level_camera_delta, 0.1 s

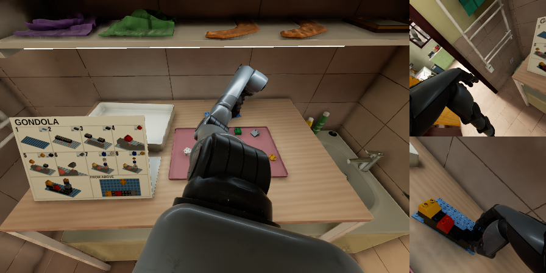R 168 527 768, -2 100 2, -31 -2 95, 25, tips 16 25 123, 25 67 125, 6 68 124, -13 42 57. L -506 247 -31, 0 100 0, 96 0 -27, 96, tips 17 13 122, 29 -106 123, 6 -107 125, -18 -107 121. Base. Head -75 45. Camera 595, 0 70 71, 100 0 0

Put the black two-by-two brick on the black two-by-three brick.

R499517500499500500485t504527491i499485496m500487495r500499500 L500500502500500500500 B500500500
